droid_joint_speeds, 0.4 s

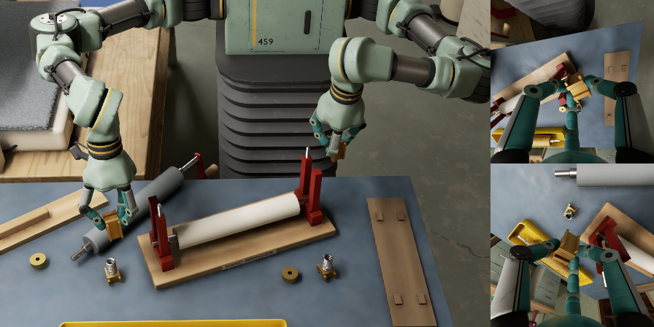R joints 102 48 -95 80 -119 103 70, 597 -339 171, 17 4 -98, -34 94 -2, 18, tips 0 -30 147, 8 7 144, -7 7 144. L joints 92 26 -72 104 -123 134 145, 424 78 199, -16 -6 -98, -37 93 0, 21, tips 0 30 146, 11 -7 144, -11 -7 145. Torso joints 400. Base. Camera 1491 -125 1148, -73 2 -68, 2 100 1

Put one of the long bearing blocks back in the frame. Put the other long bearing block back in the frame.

[0.28, -0.14, 0.04, 0.31, -0.01, 0.32, 0.32, 0.98, 0.000, 0.002, -0.002, 0.003, -0.002, 0.002, 0.000, 0.000, 0.000, 0.14, -0.28, -0.08, -0.41, 0.01, 0.00, -0.13, 0.96, 0.000, 0.000, 0.000, 0.000, 0.000, 0.000, 0.000, 0.000, 0.000, 0.000, 0.000, 0.000, 0.000]
